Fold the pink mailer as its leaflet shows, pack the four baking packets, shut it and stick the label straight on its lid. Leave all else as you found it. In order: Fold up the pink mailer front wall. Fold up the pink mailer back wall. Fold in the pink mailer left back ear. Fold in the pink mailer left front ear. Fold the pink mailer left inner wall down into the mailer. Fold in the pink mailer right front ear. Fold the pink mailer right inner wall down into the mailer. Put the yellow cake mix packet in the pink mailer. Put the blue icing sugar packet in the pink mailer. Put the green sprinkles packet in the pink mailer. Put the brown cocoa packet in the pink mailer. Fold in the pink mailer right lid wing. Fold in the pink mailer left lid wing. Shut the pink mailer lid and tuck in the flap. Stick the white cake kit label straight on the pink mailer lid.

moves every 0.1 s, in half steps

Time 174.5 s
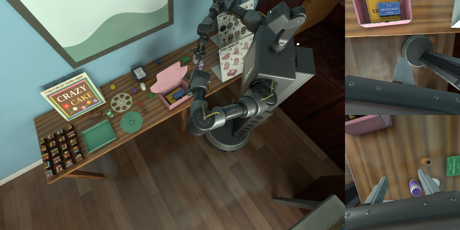C566 R531769494484598489442500582069e570678548 L520731391506597525596487525000e516659312

R478512611500502500500e558502544
R473518610500504500500e550504536
R470526606500506500500
R467532603502506499497
R467538603502508499500
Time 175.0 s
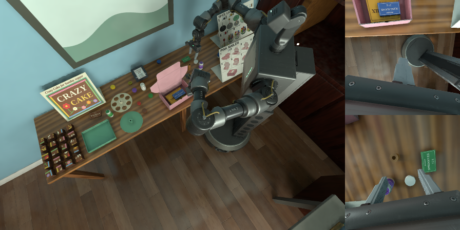C566 R524775520485598489445501584066e581680557 L520731391506597525596487525000e516659312

R465536602501508502500
R465536602501508502500
R470534596
R478522562
R491510526502502501500
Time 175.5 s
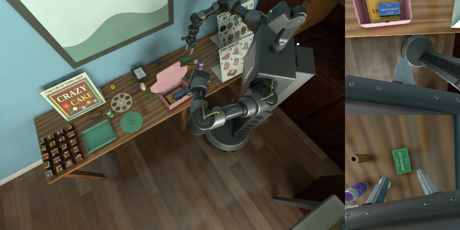C566 R517783541484598490449501586066e582685557 L520731391506597525596487525000e516659312

hold
hold
R502498499500500500500
R500500500
hold
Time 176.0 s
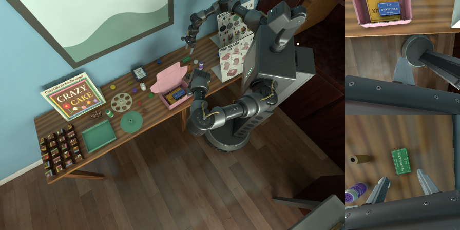C566 R517783541483598491450500586066e582685557 L520731391506597525596487525000e516659312

R494514495
R487538491e479518485
R480562487e464532475
R478570488
R480568489
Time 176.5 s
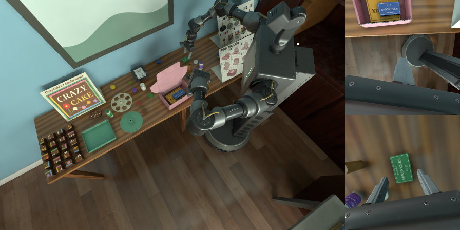C566 R513794538484598490449500586066e577691553 L520731390506597525596487525000e516659312

R487560491
R492548494500500500500
R495538497
R497526497
hold
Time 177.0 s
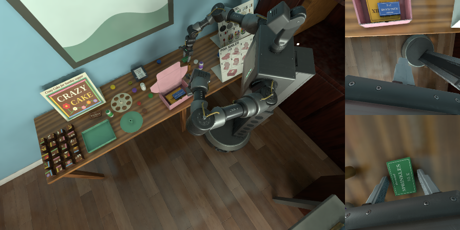C566 R511804537484598490449500586066e573699548 L520731391506597525596487525000e516659312

hold
hold
R501498502500500500472
hold
R500500500
hold
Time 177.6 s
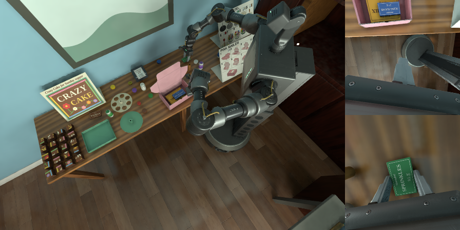C566 R511804537484598490449500586049e573699548 L520731391507597525596487525000e516659312

hold
hold
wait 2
R500456500
R502410501
R502378499e523418529
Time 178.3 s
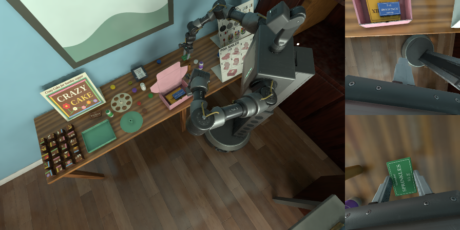C566 R511794537483598491449500586049e574694551 L520731391507597525596487525000e516659312

R510382491
R520400467499498498500
R534424438499496498500
R546450414499494498500
R551464402500494500500
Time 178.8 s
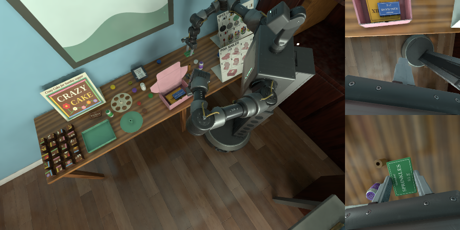C566 R518774525484598490447500585049e580681556 L520731391507597525596487525000e516659312

R553474395498492501500e498484499 Le499500498
R552478393498492501500
R546482391499494498500
R539486389499496498500
R530490387
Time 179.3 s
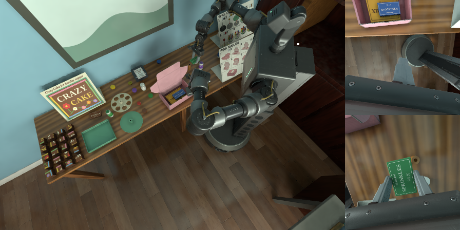C566 R530770498484598489443500582049e575678552 L520731391507597525596487525000e516659312

R523494385e434498446
R518498382e424496430
R518500382e420498419
R521498384e426500415
R524494387e430498410
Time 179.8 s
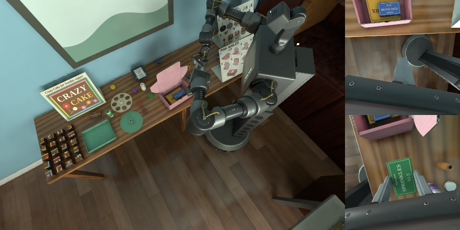C566 R535769470484598489443500582049e557678535 L520731390507597525596487525000e516659312

R537492391e435496404
R543486396e440492399
R518490405e449492404
R478496417e461494416
R434506436
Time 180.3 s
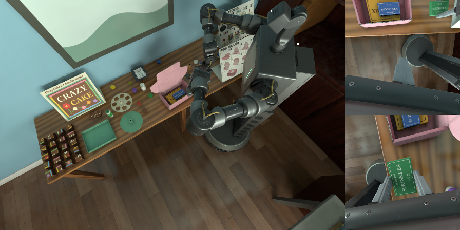C566 R537767446485598489443500582049e544676512 L520731390506597525596487525000e516659312

R404512455
R389518468
R386518473
R386518475
R386518475e484512444
